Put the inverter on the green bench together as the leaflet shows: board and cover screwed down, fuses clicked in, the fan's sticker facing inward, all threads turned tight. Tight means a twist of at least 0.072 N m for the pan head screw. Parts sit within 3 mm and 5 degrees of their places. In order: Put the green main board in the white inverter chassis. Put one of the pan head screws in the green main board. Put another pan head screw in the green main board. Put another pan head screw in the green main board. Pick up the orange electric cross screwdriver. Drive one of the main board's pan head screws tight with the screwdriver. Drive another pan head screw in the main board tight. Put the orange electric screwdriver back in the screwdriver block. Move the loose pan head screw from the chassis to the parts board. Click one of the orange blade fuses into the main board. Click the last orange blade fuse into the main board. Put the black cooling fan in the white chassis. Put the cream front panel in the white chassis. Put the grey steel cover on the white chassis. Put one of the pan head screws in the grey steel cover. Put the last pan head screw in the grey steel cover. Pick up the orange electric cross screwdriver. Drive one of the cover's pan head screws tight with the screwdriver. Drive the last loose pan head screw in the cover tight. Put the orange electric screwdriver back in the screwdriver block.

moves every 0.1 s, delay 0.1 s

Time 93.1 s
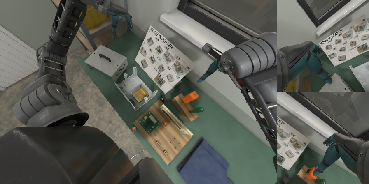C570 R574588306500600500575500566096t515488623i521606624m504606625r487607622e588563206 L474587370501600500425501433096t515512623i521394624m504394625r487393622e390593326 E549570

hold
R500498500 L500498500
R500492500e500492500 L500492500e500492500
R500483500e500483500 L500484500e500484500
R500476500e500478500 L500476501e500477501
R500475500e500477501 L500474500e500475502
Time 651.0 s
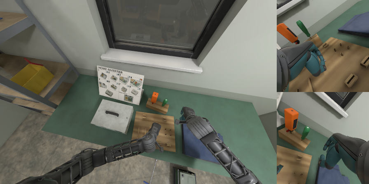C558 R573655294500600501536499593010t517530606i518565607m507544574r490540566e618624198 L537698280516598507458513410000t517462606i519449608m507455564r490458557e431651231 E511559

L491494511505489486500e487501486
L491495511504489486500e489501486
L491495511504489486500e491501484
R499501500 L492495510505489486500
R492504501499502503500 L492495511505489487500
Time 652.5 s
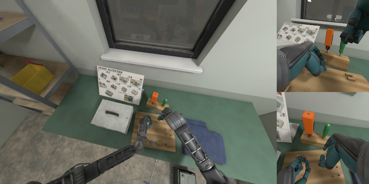C558 R539669299462593496557526578010t517530606i518565607m507544574r490540566e594642207 L525689299561558554536540416000t517462606i519449608m507455564r490458557e425652213 E511559

R464516506498510512500 L493496510504490487500
R470514505498508510500e478507501 L494497509504491489500
R478511504498506507500e485504501 L496497507503493492500
R489505502499503504500 L499498504501496495500
hold
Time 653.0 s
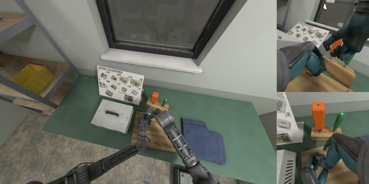C558 R523677302446584499562540568010t517530606i518565607m507544574r490540566e580647209 L522686303562541567556536426000t518462606i519449608m507455564r490458557e429652214 E511559

hold
hold
hold
R502506500498499502500t500501500i500499500
R504513500496498504500t500504499i500497499m500500498r500500498
R505515500496497505500t500501500i500499500m499500500r500499500
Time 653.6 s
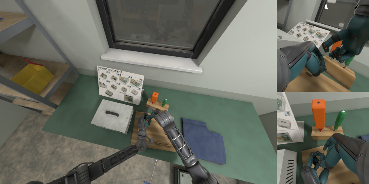C558 R523678302444583497560543567009t517530606i518564607m507544574r490540566e580647208 L522686304562541567557536426000t518462606i519449608m507455564r490458557e429652214 E511559

R504514500496497505500t500503499i500498499m500500499r500500499
R501511500t500499500i500500501m500500501r500500501
R498507500t500502499i500497499m500500499r500500499
Rt500498501i500501501m500500501r500500501
Rt500501500i500498499r500501500
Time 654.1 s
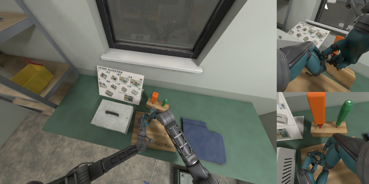C558 R523684302440580491555549567005t517533605i518562607m506544573r490540565e580647208 L522686303562541567557536426000t518462606i519449608m507455564r490458557e429652214 E511559

Rt500499501i500500501r500500501
hold
hold
hold
R500501500
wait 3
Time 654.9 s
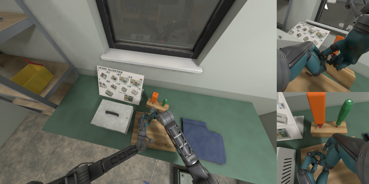C558 R523684301440580491556549567006t517532606i518562608m506544574r490540566e580647208 L522686303562541567557536426000t518462606i519449608m507455564r490458557e429652214 E511559

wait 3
Rt500505500i500495500
hold
Ri501495500
Ri501495500
Rt500501500i500497500
Rt500497500i500499499
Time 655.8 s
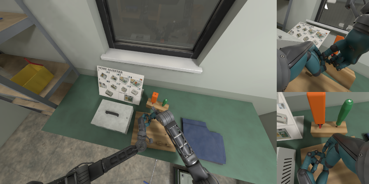C558 R524684302440580491556549567000t517536606i519556609m506544574r490540566e580647208 L522686303562541567557536426000t518462606i519449608m507455564r490458557e429652214 E511559

Rt500500499i500497498m500500499r500500499
Rt501501498i501497497m500500497r500500497
Rt501503498i501496498
Rt501503499i501495498m500500497r500500497
Rt500502499i500497499m500500497r500500497
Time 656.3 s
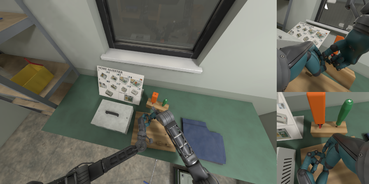C558 R524684302440580491556549567000t518536605i519555607m507544571r490540563e580647208 L522686303562541567557536426000t518462606i519449608m507455564r490458557e429652214 E511559

Rt500502500m500500497
Rm500500497r500501498
Lt500499500i501502498
Rr500501499 Lt500500499i500501500
Lt500502500i500498500
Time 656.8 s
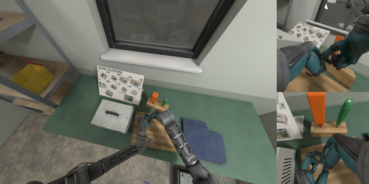C558 R524684302440580491556549567000t517536606i519555608m507544567r490541560e580647208 L521686303562541567557536426000t518462606i519449608m507455564r490458557e429652214 E511559

Lt500505500i499496500
Lt500508500i498489500m500500502r500501502
Lt500505501i498488500m500501505r500501505
Lt500501500i499494500m500500504r500502506
Lt500499500m499500506r500501506
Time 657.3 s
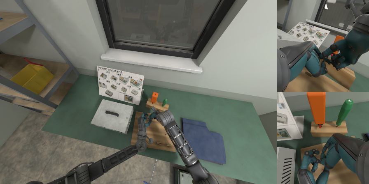C558 R523684301440580491556549567000t518536606i519554608m507544567r490541560e580647208 L522686304562541567557536426007t518469607i518437608m507456568r490459561e429652214 E511559

Lm499501505
Li500501500m500500502
Lm500500502r500500501
Lm500500502
hold
L498499498
L495497495
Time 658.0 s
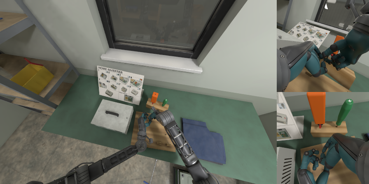C558 R523684301440580491556549567000t518536606i519554608m507544567r490541560e580647208 L522686304562541567557536426005t518468606i518438608m506457574r490460566e429652214 E511559

L492495492
L491495491
L493496493
hold
R500500500
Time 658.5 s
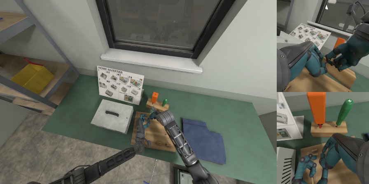C558 R523684301440580491556549567000t518536606i519554608m507544567r490541560e580647208 L518684300562541567557536426005t518468606i518438608m506457574r490460566e425652211 E511559

hold
Rt500503498i500497499
hold
hold
R498497503501497499500 L493496493
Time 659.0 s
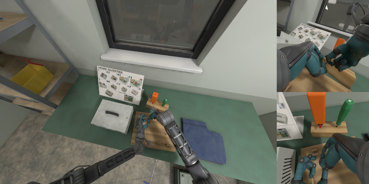C558 R523684301440580491556549567000t517536606i519554608m507544567r490541560e580647208 L518684300562541567557536426005t518468606i518438608m506457574r490460566e425652211 E511559

R495493506503494497500 L485491488500501501500
R491489509504490494500 L478488491498504505500
R489486512505488492500 L475486501497506509500
R489485514506487492500 L475486508497508511500
R489485514506487492500 L475486511496510512500
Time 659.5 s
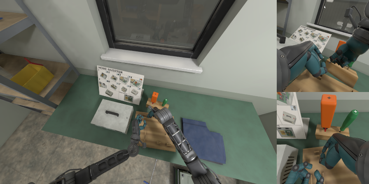C559 R521680305448585488550541576000t517536606i519554608m507544567r490541560e580646214 L510679297562547563551537422005t518468606i518438608m506457574r490460566e414650207 E511559

R489486513506487492500 L476486512495511513500
R488485513506487492500 L476486513495511514500e464485520
R489486512505487492500 L476486513496510514500e463482527
R490485512505487492500 L476486513496510513500
R489486512506487492500 L476487512495510513500
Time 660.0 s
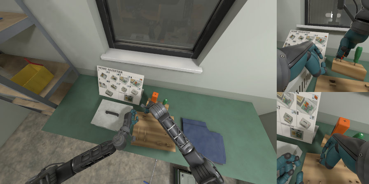C559 R515672312464593487534525590000t517536606i519554608m507544567r490541560e579642224 L497673302558566547526540412005t518468606i518438608m506457574r490460566e395642215 E511559

R489486512506487492500 L476487512495510514500
R489486512506487492500 L476487512495510514500
R489485512506487492500 L476487513495511513500
R489486512506486492500 L476487513495511513500
R489486512505487492500 L476487512495510513500
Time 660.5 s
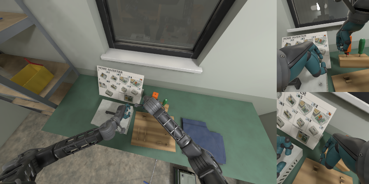C558 R510665318482598491514511598000t517536606i519554608m507544567r490541560e577637233 L484666308547583530499535406005t518468606i518438608m506457574r490460566e378627231 E511559

R491489510504489494500e499489515 L477487512495510513500
R494492507504492495500 L477488512495510514500
R497496503 L477487512495510514500
R499498501 L477487512495510513500
L477488512495510513500
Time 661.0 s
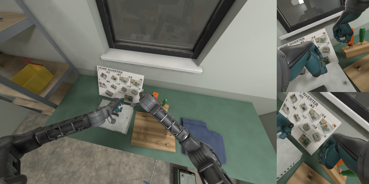C558 R506660323494600497498503600000t517536606i519554608m507544567r490541560e576633240 L470659314529594515475523406005t518468606i518438608m506457574r490460566e369608243 E511559

L477488512495511513500
L477488512495511513500
L478488512495510513500
L482490510496508511500
L487493507497506509500
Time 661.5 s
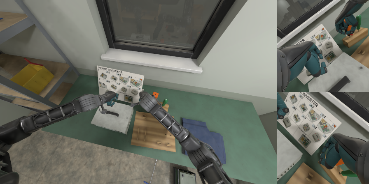C558 R506660323493600497498503600000t517536606i519554608m507544567r490541560e577633240 L457653320508600503454506411005t518468606i518438608m506457574r490460566e366596248 E511559

L492496504
hold
hold
L500500500500501500500
hold
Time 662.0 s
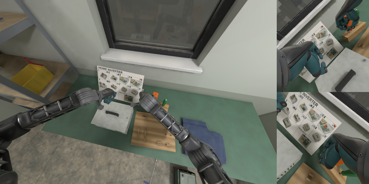C558 R506660323493600497498503600000t517536606i519554608m507544567r490541560e576633240 L453650322500600500449500414005t518468606i518438608m506457574r490460566e366594249 E511559

L500500500500500500500
B500500501
B499500507
B497500519
B495500534
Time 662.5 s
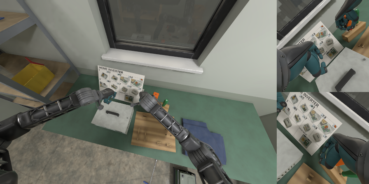C559 R506655328493600497499503600000t517536606i519554608m507544567r490541560e575628244 L452646327500600500448500415005t518468606i518438608m506457574r490460566e365590256 E511559

B492501547
B491501558
B489501566
B489501572
B488502575
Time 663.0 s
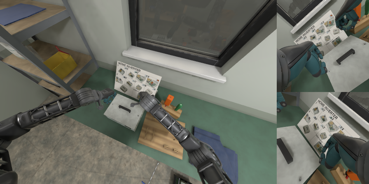C558 R507658328493600497495503600000t517536606i519554608m507544567r490541560e580631245 L453648325500600500451500413005t518468606i518438608m506457574r490460566e370592254 E511559

B489503576
B489504573
B490504566
B492504558
B494503547
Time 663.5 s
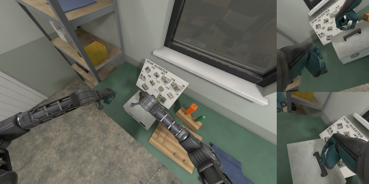C559 R508658323493600497497503600000t517536606i519554608m507544567r490541560e580631240 L454648322500600500449500414005t518468606i518438608m506457574r490460566e370592251 E511559

B495502535
B497502521
hold
hold
hold
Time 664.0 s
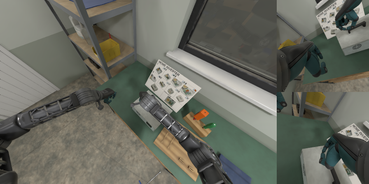C558 R508659326493600497499503600000t517536606i519554608m507544567r490541560e578632242 L455649325500600500448500415005t518468606i518438608m506457574r490460566e367593253 E511559

hold
hold
hold
hold
R501512517 L507504508501502499500t499506500i499494499
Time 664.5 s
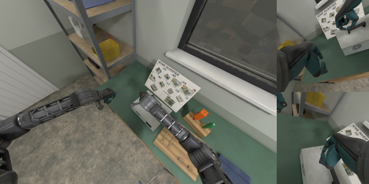C559 R509656327493600497498503600000t517536606i519554608m507544567r490541560e579629244 L456646325500600500449500414005t518468606i518438608m506457574r490460566e369590253 E511559

R501524535500499500500 L514509517503505497500
R502528543 L521513528504508496500
R502526540500499500500t500504499i501496498r500500499 L526516533505510495500t500502500i500499500
R502517525t500504498i501495497m500501498r500501498 L529518535506511494500
Rt501505498r500501498 L529518536506511494500
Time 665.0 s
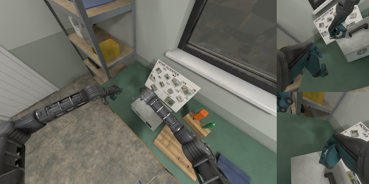C558 R509670343493600496497504600000t517536606i519554608m507544567r490542559e571628248 L465656338507600505438509422014t517474606i517432607m506457574r490460566e374601259 E511559

Rt501504498m500500497r500501498 L528518536506510494500
Rt501503498i501497498m500500499 L528519536506510494500
Rm500500501r500500501 L528518537506510494500
Rt500503499 L529518537506511494500
Rm500500502r500499502 L529518537506511494500
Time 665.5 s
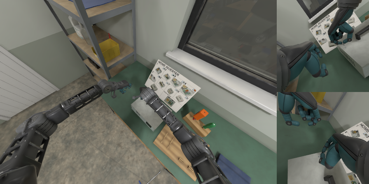C559 R510668344493600496496503600000t518536606i519554608m507544565r490543558e571625250 L481662358519597513426523437014t517474606i517432607m506457574r490460566e392608270 E511559

L527518536506510495500
L523514530506508496500
L517511522504506497500
L509506512502503498500
hold
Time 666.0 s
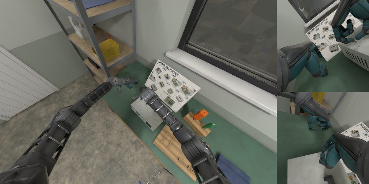C559 R510668344493600496496503600000t518535607i519554608m507544566r490542559e571625250 L493670374529594517420533451014t517474606i517432607m506457574r490460566e415614279 E511559

L499500500501500500500
hold
hold
R500503500
R500506500
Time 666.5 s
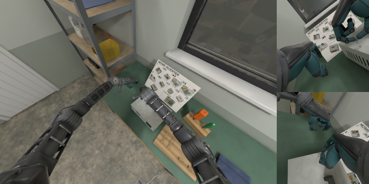C559 R510668344493600496496503600000t518535607i519554608m507544566r490542559e571625250 L493670374529594518420534451014t517474606i517432607m506457574r490460566e416615279 E511559

R499507500
R500506500
hold
hold
hold
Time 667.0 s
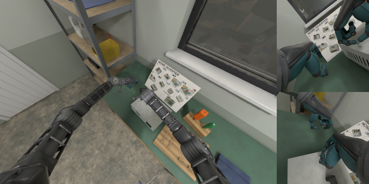C559 R510671344493600496496503600000t518535607i519554608m507544566r490542559e571625250 L493670374529594518420534451014t517474606i517432607m506457574r490460566e416615279 E511559

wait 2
R501501500499500501500
R501502500498500501500
R502503500497500501500
R501502500497500501500
R501502500498500501500
hold
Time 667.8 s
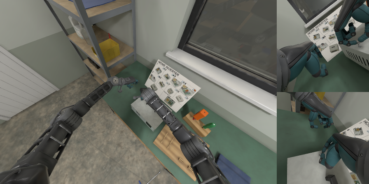C559 R510672344492599493496507600000t518535607i519554608m507544566r490542559e571625250 L493670374529594518420534451014t517474606i517432607m506457574r490460566e416615279 E511559

hold
R500500500
Rt501503498i500498499
hold
hold
hold
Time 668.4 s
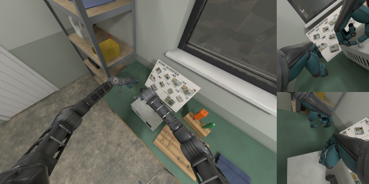C559 R510672344491599492496508600000t518536606i519554608m507544566r490542559e570625250 L493670374529594518420534451014t517474606i517432607m506457574r490460566e416615279 E511559

R500501500
hold
hold
R500501500
hold
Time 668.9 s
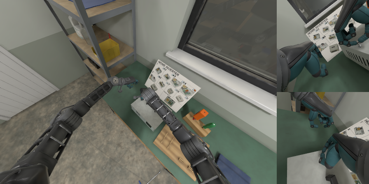C559 R510672344491599492496508600000t518536606i519554608m507544566r490542559e570625250 L493670374529594518420534451014t517474606i517432607m506457574r490460566e416615279 E511559

R500501500
R500501500
hold
R500501500
R500501500
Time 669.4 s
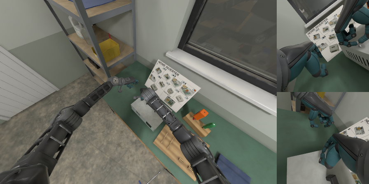C559 R510673344491599492496508600000t518536606i519554608m507544566r490542559e570625250 L493670374529594518420534451014t517474606i517432607m506457574r490460566e416615279 E511559

hold
R500501500
hold
R500501500
R500501500
hold
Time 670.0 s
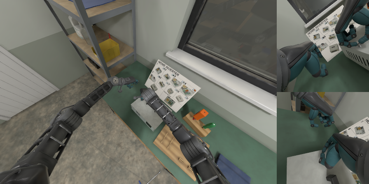C559 R510673344491599492496508600000t518536606i519554608m507544566r490542559e570625250 L493670374529594518420534451014t517474606i517432607m506457574r490460566e416615279 E511559

R500501499
R500502500
R500502500
hold
R500501500
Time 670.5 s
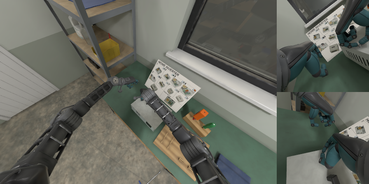C559 R510674344491599492496508600000t518536606i519554608m507544566r490542559e570625250 L493670374529594518420534451014t517474606i517432607m506457574r490460566e416615279 E511559

R500502500
R500500500
Rt499501500i500497499
hold
hold
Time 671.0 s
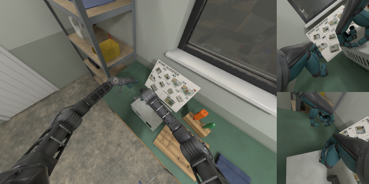C558 R510677343491599492497508600000t518538605i519554608m507544566r490542559e568628248 L492673373529594518419534452014t517474606i517432607m506457574r490460566e415618279 E511559

Rt500501500i501496498
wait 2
Ri500498498m500500501r500500501
Rt500497501i500502499m500499504r500499504
Rt500495501i499506499m500497505r500499505
Rt500494501i499507500m500498505r500499505
hold
R500500500r500500502
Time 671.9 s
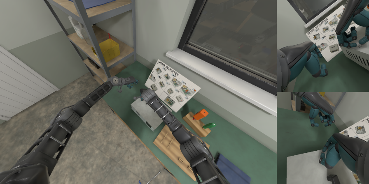C559 R510674344491599492496508600000t518535606i518558607m507542571r490540564e570625250 L493670374529594518420534451014t517474606i517432607m506457574r490460566e416615279 E511559

Rm499501501
hold
Rm500501501
Rm500501501
hold
R500498500
R500496500
R500491500
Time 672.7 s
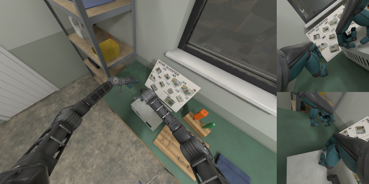C559 R510674344491599492496508600004t518533606i518561608m506543574r490540566e570625250 L493670374529594518420534451014t517474606i517432607m506457574r490460566e416615279 E511559

R500486500
R500483500
R500483500
R500487500
hold
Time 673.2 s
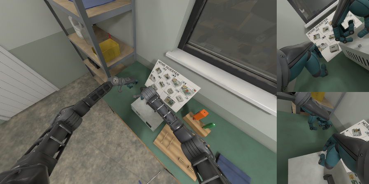C559 R510667344491599492496508600004t518533606i518561608m506543574r490540566e571624251 L493670374529594518420534451014t517474606i517432607m506457574r490460566e416615279 E511559

hold
hold
hold
R500490501
R500482500
R500485500
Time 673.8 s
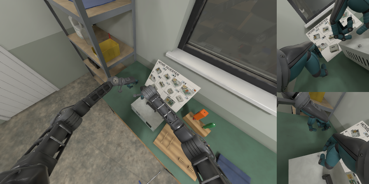C559 R510664344491599492496508600004t518533606i518561608m506543574r490540566e571624251 L493670374529594518420534451014t517474606i517432607m506457574r490460566e416615279 E511559

hold
hold
hold
hold
Rt500497505i499504507m500500505r500499501
R500500500t500485515i497518516m499502520r500498514
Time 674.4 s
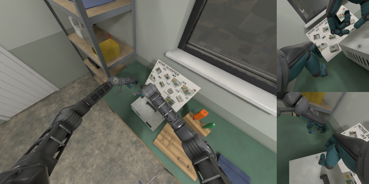C559 R510660344491599492496508600005t518533606i518561608m506543574r490540566e572623252 L493670374529594518420534451014t517474606i517432607m506457574r490460566e416615279 E511559

Rt500471518i499533516m498522542r499507537
Rt499464512i501536508m498555545r497544553
Rt499472503i504522501m499553528r498561540
Rt498484498i505511498m500536507r499551516
Rt498493498m500518499
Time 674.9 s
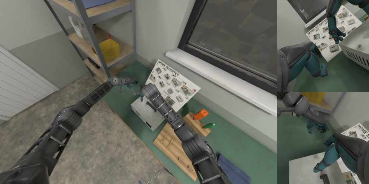C559 R510660344491599492496508600091t517493625i518602625m504594626r488587624e572623252 L493670374529594518420534451014t517474606i517432607m506457574r490460566e416615279 E511559

Rr500513498
Rm500505500
hold
hold
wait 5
R511498496500503500500t500512501i500495500m500492500r500493500
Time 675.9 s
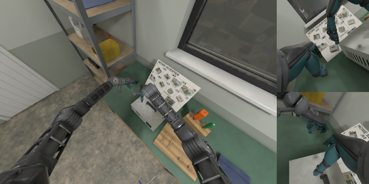C559 R510660344491599492496508600096t515488623i521602625m504606625r488607622e572623252 L493670374529594518420534451014t517474606i517432607m506457574r490460566e416615279 E511559

R523495490500506499500t500516501i500490500m500487500r500488500
R536494484500510499500t500515500m500488500r500489500
R543492481501512499500t500506500i500495498m500488500r500489500
R547491480500513498500t500505500i500493499m500495500r500490500e533505480
R547491480500513498500i500496500m500495500r500496500
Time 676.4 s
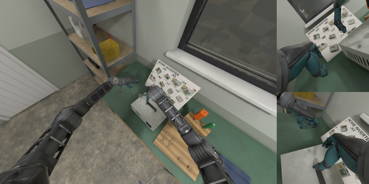C559 R524658338491599494509507599072t515505624i521591626m504592625r488593622e581626245 L493670374529594518420534451014t517474606i517432607m506457574r490460566e416615279 E511559

R547491480500513498500i500499500m500499500r500497500
R547491479500512498500t500507500i500498500m500497500
R547491479500512498500t500501500
R548491480500513498500t500505500i500496500m500498500
R547491480500513498500t500497500i500499500
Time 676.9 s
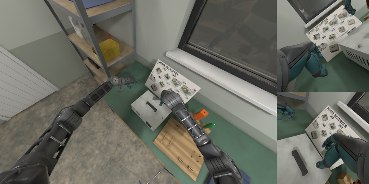C559 R550653328493600497532505595060t515511624i521586625m504586625r488587622e597628234 L493670374529594518420534451014t517474606i517432607m506457574r490460566e416615279 E511559

R547491480500513498500e525494478
R547491480500513498500i500501500e525492478
R547491480500513498500e523492478
R547491479500513499500
R547491479500512499500
